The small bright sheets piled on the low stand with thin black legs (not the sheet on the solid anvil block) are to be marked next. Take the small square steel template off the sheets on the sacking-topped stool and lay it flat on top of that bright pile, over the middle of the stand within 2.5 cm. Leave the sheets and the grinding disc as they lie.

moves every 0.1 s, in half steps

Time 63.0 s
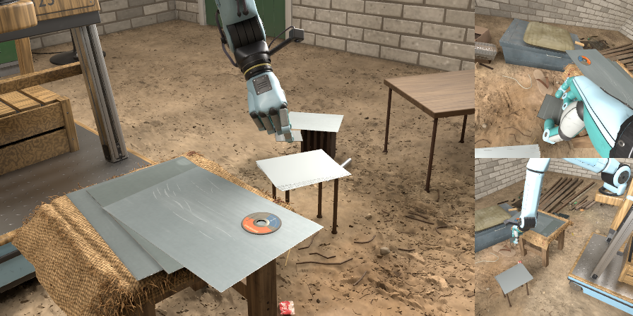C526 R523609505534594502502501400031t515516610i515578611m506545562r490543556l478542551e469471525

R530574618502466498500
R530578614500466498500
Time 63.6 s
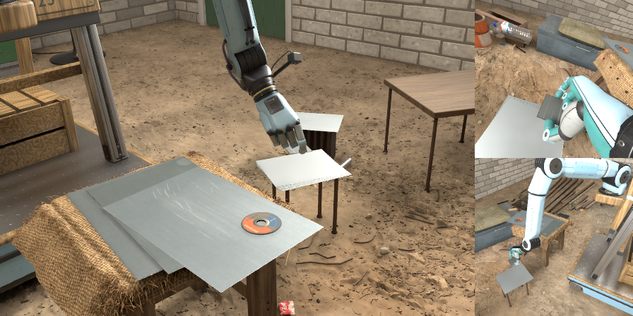C526 R530630531532594510527501404031t515516610i515578611m506545562r490543556l478542551e474490538

R521584588
R517576572
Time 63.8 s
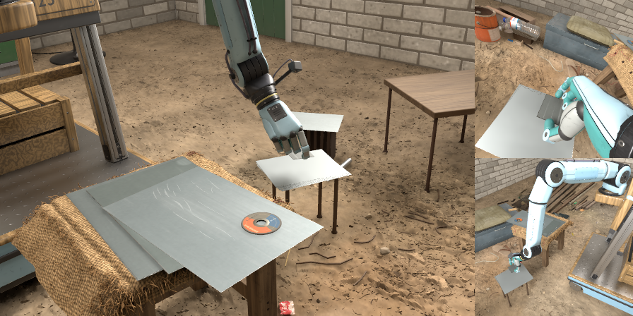C526 R532637538532594511531501405031t515516610i515578611m506545562r490543556l478542551e474498542

R511560552
R507544536
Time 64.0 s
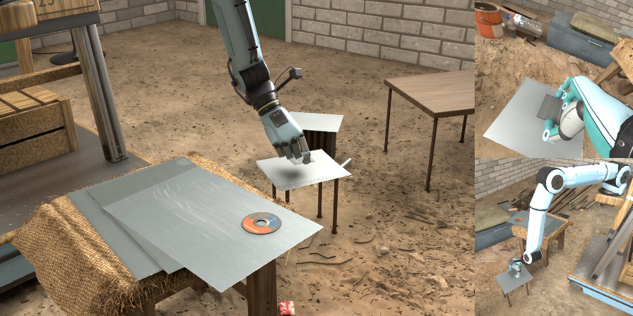C526 R533642543532594512531501405031t515516610i515578611m506545562r490543556l478542551e474505545

R504524520
hold
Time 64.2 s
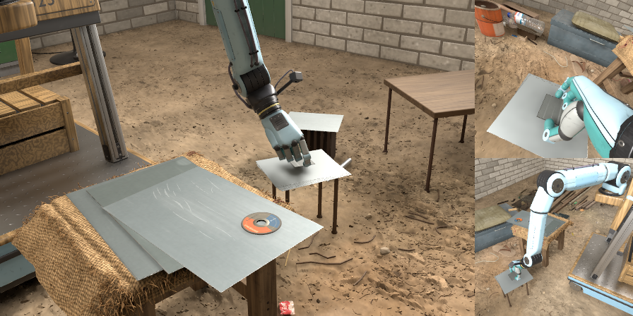C526 R533644544532594512531501405031t515516610i515578611m506545562r490543556l478542551e474508546

hold
R500498502
hold
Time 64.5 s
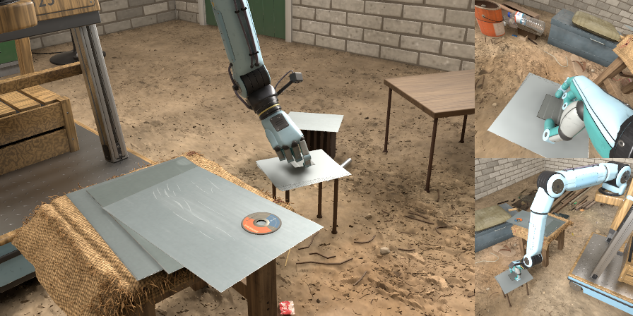C526 R533644544532594512531501405031t515516610i515578611m506545562r490543556l478542551e474509546

hold
R500500500e498502508
R500504500
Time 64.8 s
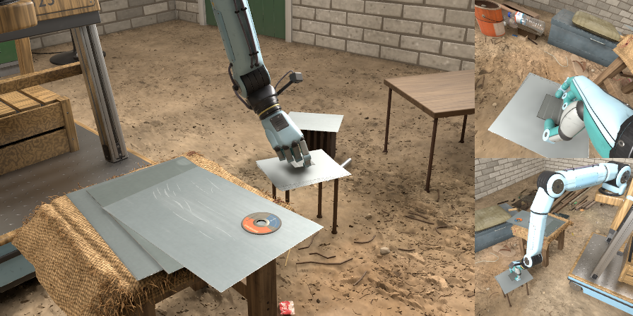C526 R533644544532594512531501405031t515516610i515578611m506545562r490543556l478542551e474509546

R500508500
R500510500
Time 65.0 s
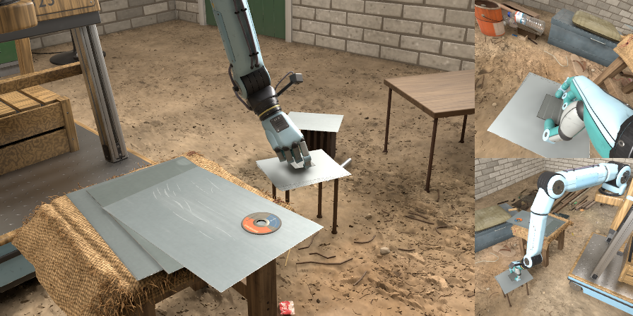C526 R533645544532594512531501405031t515516610i515578611m506545562r490543556l478542551e474509547

R500512500
R498514500
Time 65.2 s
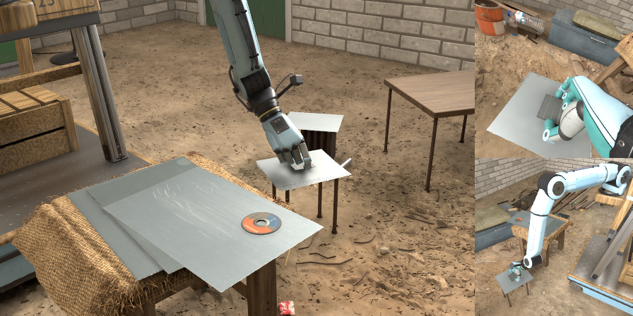C526 R533646544532594512531501405031t515516610i515578611m506545562r490543556l478542551e474510547

R498514500
R498512500
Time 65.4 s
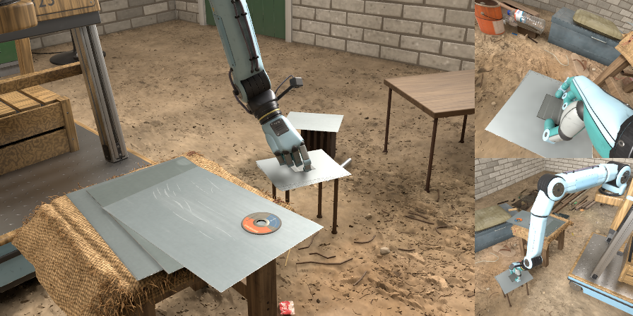C526 R533648544532594512531501405031t515516610i515578611m506545562r490543556l478542551e474512547

R500512502
R500496500
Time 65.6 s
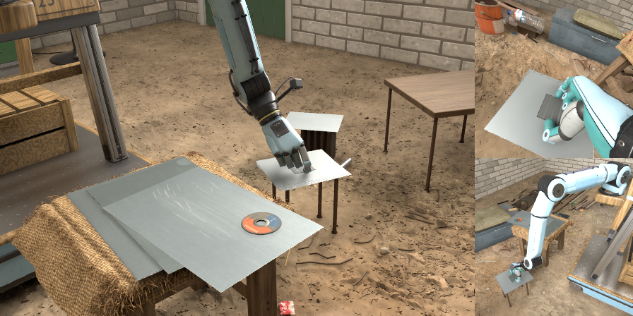C526 R533648544532594512531501405031t515515610i515578610m506545562r490543556l478542551e474513547

hold
hold
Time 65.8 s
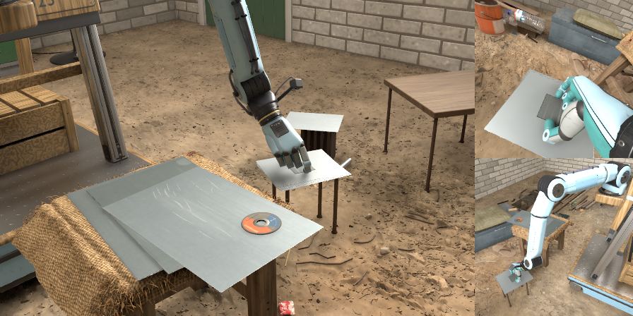C526 R533648544532594512531501405031t515515610i515578611m506545562r490543556l478542551e474512547

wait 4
Rt500502500i500498500
R500494502t500500501i500500501
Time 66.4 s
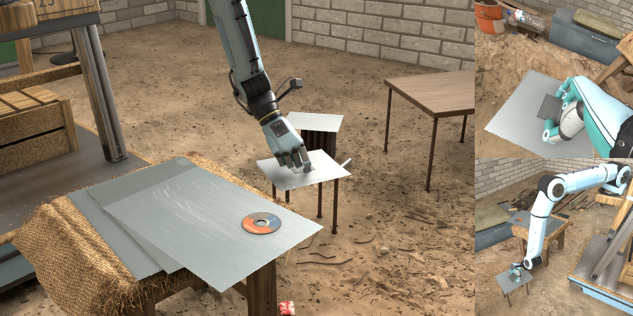C526 R533648544532594512531501405031t515515610i515578611m506545562r490543556l478542551e474512547

R500488502t500499501i500501501
R500482502t499499502i500501502
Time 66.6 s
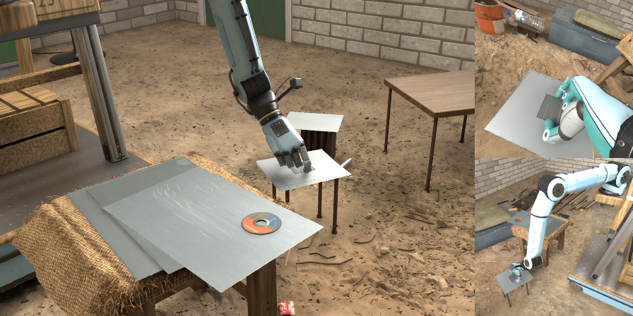C526 R533648544532594512531501405031t515515610i515578611m506545562r490543556l478542551e474512547

R498470500t500497504i500503504m500499502r500499502l500499501
R498454500t500496505i500506506m500499506r500498504l500498504
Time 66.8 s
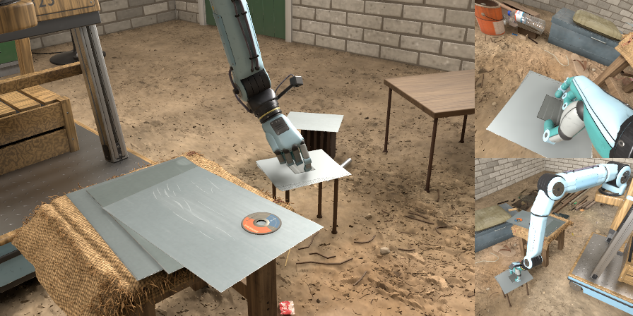C526 R533646545532594512531501405033t515514612i515580614m506544563r490543556l478542551e474510547

R496424504m500499508r500497505l501497504
R496398512t500498502m500499507r500499506l501499505
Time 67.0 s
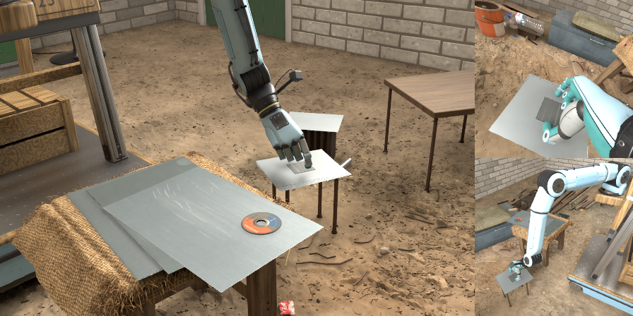C526 R533642545532594512531501405038t515511616i515584618m506543568r490541560l478540554e474506547

R492386522t500498501m500500505
R488392528t500498501i500501500m500501503r500500504l500500503
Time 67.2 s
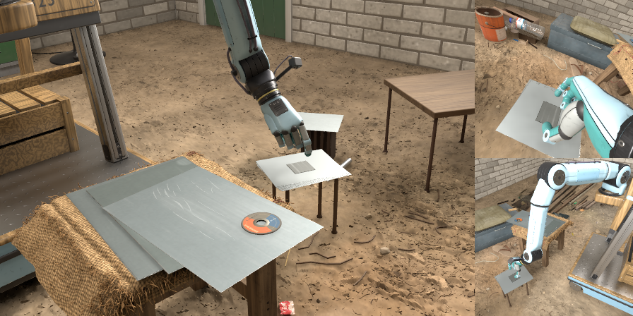C526 R533633546532594512532501405039t515510616i515585618m506543572r490541563l479539557e473498546

R490422524m500501502
R494454516l500500502
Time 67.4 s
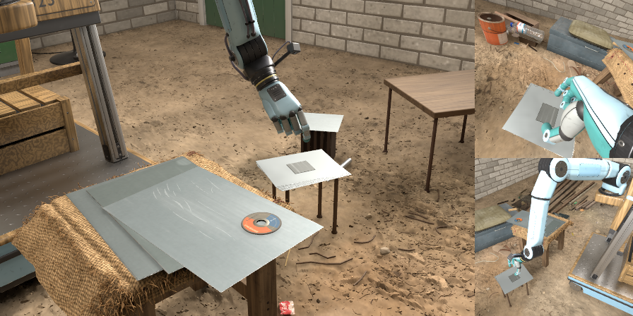C526 R532625548532594512532501405041t515509617i515585618m506544573r490540565l478539558e472491547

Rr500500501
hold
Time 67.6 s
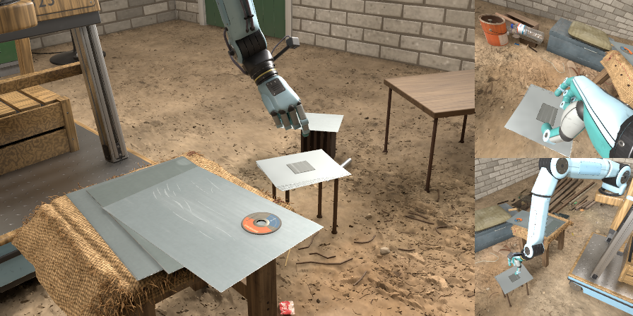C526 R532623549532594512531501405041t515509617i515585618m506544574r490540566l478539559e471489547

hold
hold
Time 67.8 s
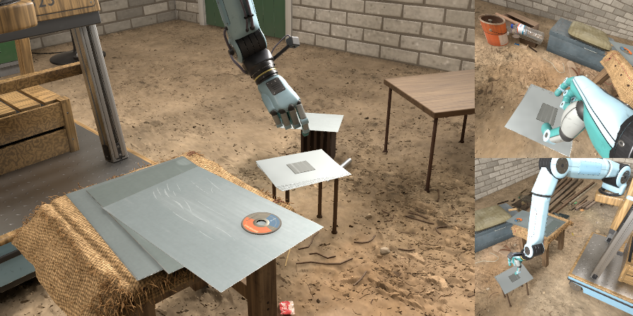C526 R532623549532594512531501405041t515509617i515585618m506544574r490540566l478539560e471489547

hold
hold
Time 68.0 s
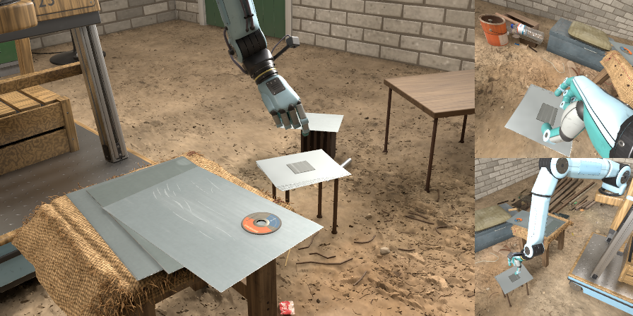C526 R532623549532594512531501405041t515509617i515585618m506544574r490540566l478539560e471489547

hold
hold
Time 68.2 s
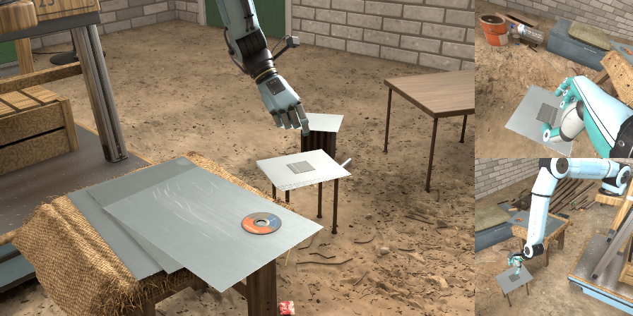C526 R532623549532594512531501405041t515509617i515585618m506544574r490540566l478539560e471489547

hold
hold
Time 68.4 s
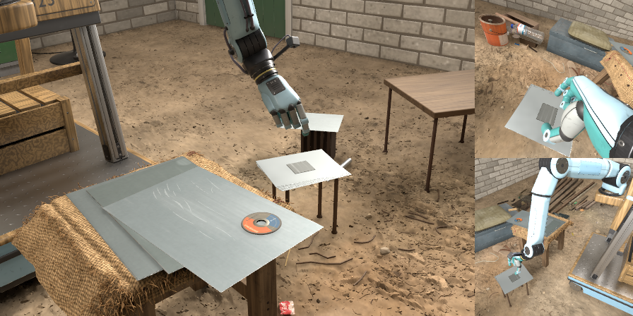C526 R532623549532594512531501405041t515509617i515585618m506544574r490540566l478539560e471489547

done
